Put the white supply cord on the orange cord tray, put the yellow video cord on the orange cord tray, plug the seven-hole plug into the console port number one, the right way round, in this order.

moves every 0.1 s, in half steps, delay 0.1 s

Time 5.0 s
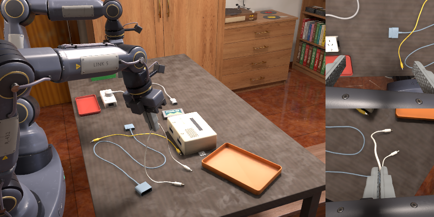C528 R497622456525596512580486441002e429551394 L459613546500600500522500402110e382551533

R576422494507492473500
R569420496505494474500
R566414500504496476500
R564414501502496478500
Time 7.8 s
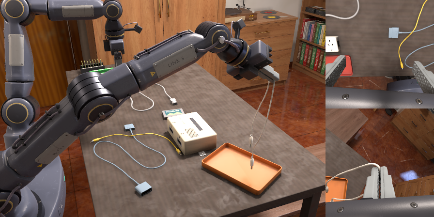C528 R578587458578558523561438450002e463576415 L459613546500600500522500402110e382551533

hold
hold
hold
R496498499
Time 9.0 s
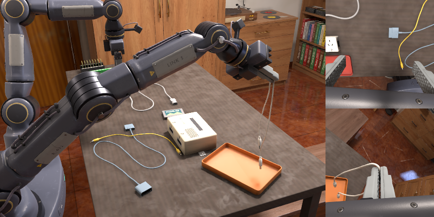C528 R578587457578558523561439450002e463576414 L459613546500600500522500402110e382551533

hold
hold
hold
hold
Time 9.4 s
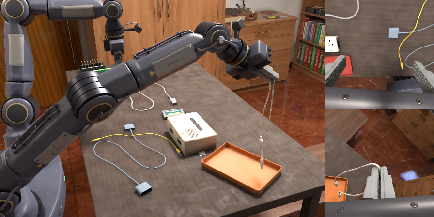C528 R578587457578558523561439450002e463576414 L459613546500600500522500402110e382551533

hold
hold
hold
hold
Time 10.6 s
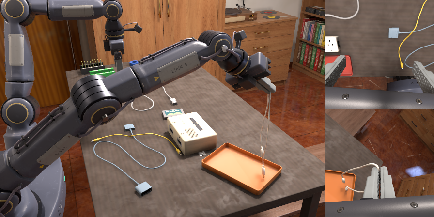C528 R577599460572566522567444451002e465579416 L459613546500600500522500402110e382551533

R436570515489500539500
R420554519491498541500
R411540521491498541500
R411536521489500540500
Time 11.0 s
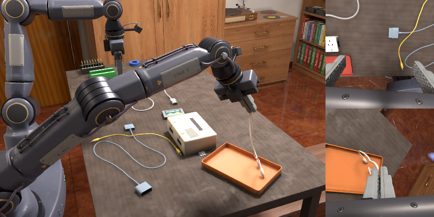C528 R562616464547587517582464456002e466581420 L459613546500600500522500402110e382551533

R409540522489502539500
R416548520490504537500
R427556517492508529500
R437566518496510524500
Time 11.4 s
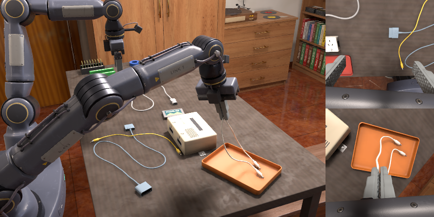C528 R546624468524597509588482457002e465581424 L459613546500600500522500402110e382551533

R441568517497512520500
R443570518495514517500
R445570518493516517500
R452568522496522515500
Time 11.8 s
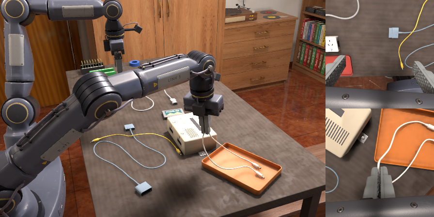C528 R533640473509600504586494449002e464580424 L459613546500600500522500402110e382551533

R478560527497538510500
R504552530498554506500
R523540531502560501500
R532530527505560497500
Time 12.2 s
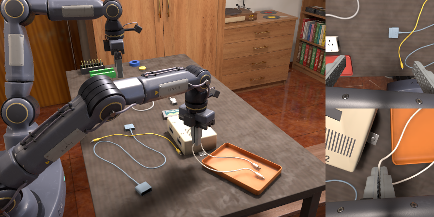C528 R528654479501600500568499427002e466586431 L459613546500600500522500402110e382551533

R539524523508560494500
R545522517509560490500
R551518510512558487500
R557514505516556481500
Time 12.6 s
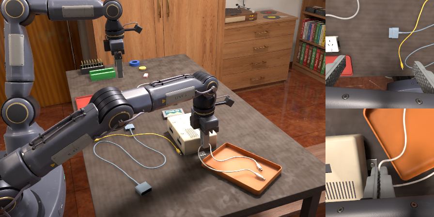C528 R537660484505600503528502404002e469597438 L459613546500600500522500402110e382551533

R562512501520556481500
R562512494521554483500
R564516480523556484500
R563518468522554487500
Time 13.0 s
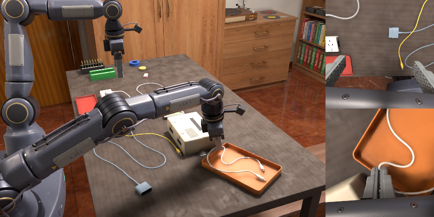C528 R550663485521597511487514402002e471601438 L459613546500600500522500402110e382551533

R548514468517540490500
R530510475510526494500
R513502485505514497500
hold
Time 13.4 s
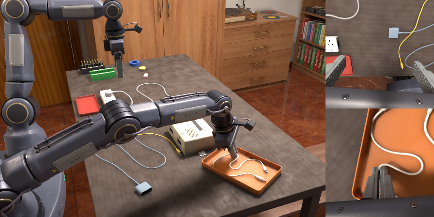C528 R561667479532594515458528414002e473604434 L459613546500600500522500402110e382551533

R499498498
hold
hold
hold
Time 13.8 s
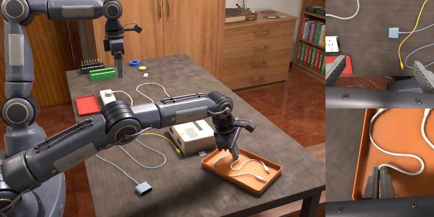C528 R562667479533593515457528414002e473604434 L459613546500600500522500402110e382551533

hold
hold
hold
hold
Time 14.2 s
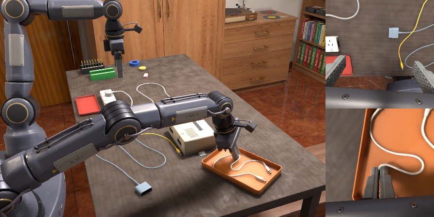C528 R562667479533593515457528414002e473604434 L459613546500600500522500402110e382551533

hold
hold
hold
hold
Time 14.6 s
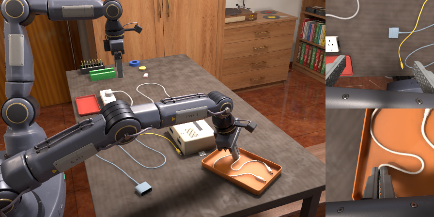C528 R562667479533593515457528414002e473604434 L459613546500600500522500402110e382551533

R499498498500500500518
hold
hold
hold
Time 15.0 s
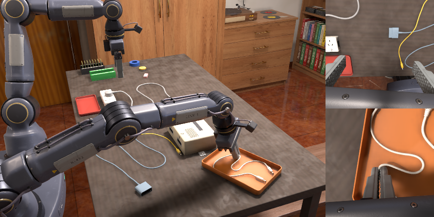C528 R562667479532593515457528414002e473604434 L459613546500600500522500402110e382551533

hold
hold
R496498499
R492494500
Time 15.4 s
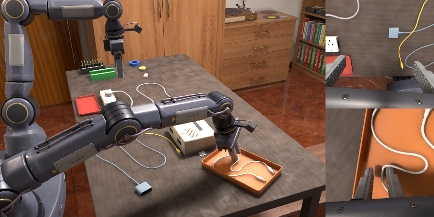C528 R562667479532593515457528414020e473604434 L459613546500600500522500402110e382551533

R488484499
R483462495
R475440491
R472428488e482444476
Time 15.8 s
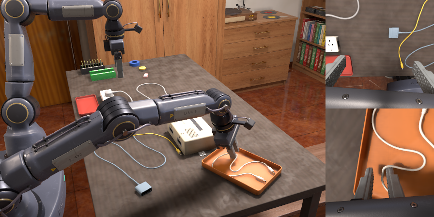C528 R560663479533593515457528414020e472599433 L459613546500600500522500402110e382551533

R472428488
R478446488
R486466492
R493484496
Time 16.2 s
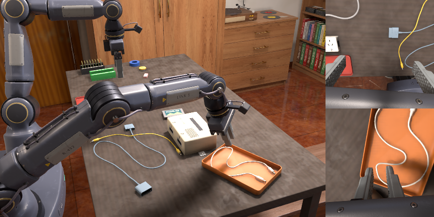C528 R555649476533593515457528414020e468587428 L459613546500600500522500402110e382550533

hold
hold
hold
R483498508499496502500 L494498513
